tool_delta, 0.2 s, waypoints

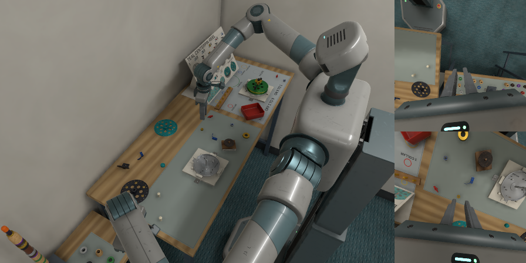R 25 1020 1058, 0 100 0, -26 0 -96, 27. L -196 938 360, 0 100 0, -23 0 -97, 19. Base. Camera 1139, 0 73 68, 100 1 0

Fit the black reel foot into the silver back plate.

R502497553500500499500 L464444514500500500500 B500500500
